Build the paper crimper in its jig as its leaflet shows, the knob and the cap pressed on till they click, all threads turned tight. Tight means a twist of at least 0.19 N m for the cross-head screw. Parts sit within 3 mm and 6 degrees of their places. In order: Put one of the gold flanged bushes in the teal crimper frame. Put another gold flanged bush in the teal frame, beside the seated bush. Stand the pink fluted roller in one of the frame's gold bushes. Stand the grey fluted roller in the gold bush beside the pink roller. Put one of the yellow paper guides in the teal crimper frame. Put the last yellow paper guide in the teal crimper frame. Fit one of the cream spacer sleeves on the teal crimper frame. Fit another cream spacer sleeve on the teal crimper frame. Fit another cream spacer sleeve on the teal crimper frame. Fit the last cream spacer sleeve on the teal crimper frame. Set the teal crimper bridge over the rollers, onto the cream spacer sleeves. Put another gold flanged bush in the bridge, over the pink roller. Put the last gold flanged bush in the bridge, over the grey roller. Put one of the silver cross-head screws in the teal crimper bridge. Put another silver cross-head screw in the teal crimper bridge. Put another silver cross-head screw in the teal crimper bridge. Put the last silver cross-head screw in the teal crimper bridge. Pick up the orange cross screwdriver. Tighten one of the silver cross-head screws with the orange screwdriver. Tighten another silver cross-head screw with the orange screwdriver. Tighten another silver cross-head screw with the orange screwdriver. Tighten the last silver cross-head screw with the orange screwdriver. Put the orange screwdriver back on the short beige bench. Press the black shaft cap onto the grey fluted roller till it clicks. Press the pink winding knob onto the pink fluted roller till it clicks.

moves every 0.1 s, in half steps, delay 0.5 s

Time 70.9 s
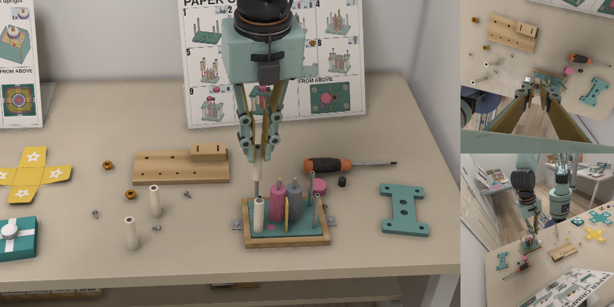C539 R507676472500600500598500518016e439523405

R500540500
R500524500
R500516500500500500510
hold
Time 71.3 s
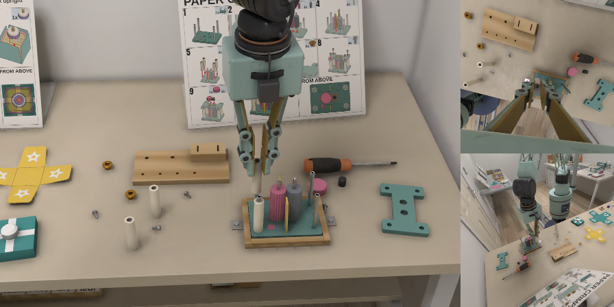C539 R507686472499600500598501518016e442528409

hold
hold
hold
hold
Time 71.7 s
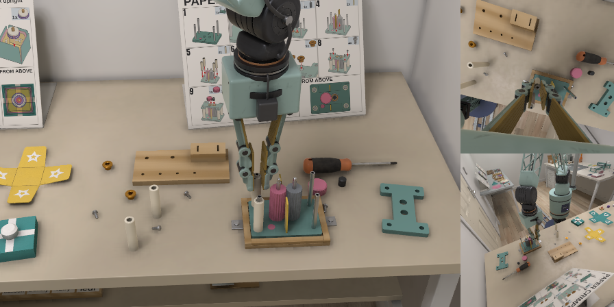C539 R507693472500600500598500518016e444530411

R500482500
R500462500
R499434502
R493424500500500500505
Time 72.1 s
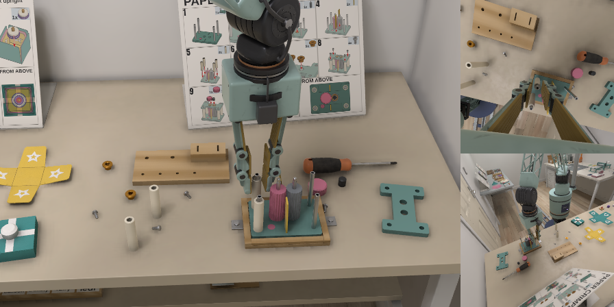C539 R507694472500600500598500518026e444530411

R465432500497506501500
R432456497497510501500
R403490498499514502500
R390512497500518500500
R384526498499518502500
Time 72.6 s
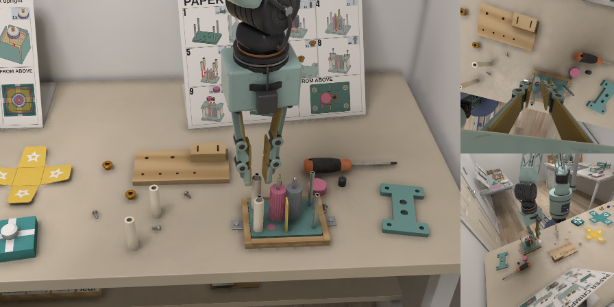C539 R507685472500600501598500518026e440525407

R383526497499518502500
R386524495498518503500
R388522496500516504500
R415524498500512504500
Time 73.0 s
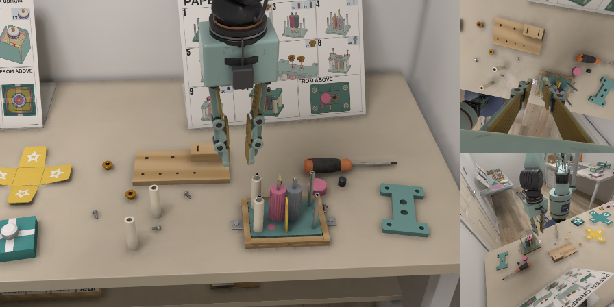C539 R492677471501600501599499510031e428517404

R445524498500508504500
R477516500
R494506499500502504500
hold
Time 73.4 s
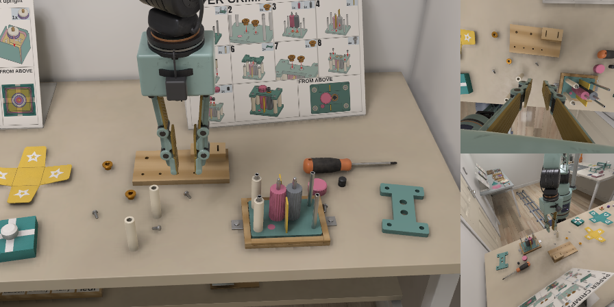C539 R469683471502600500600498497031e417513405

hold
R500528500
R500552500
R500564500
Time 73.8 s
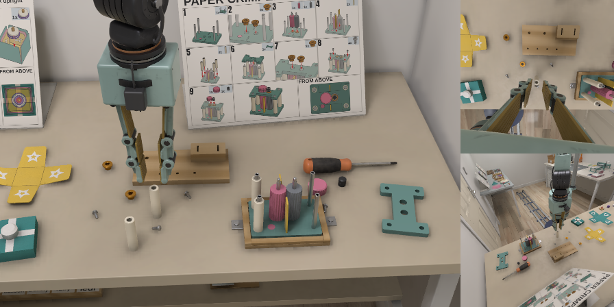C539 R458687470501600500600499492031e414512407

R498548499
R500526500
R500510500
hold
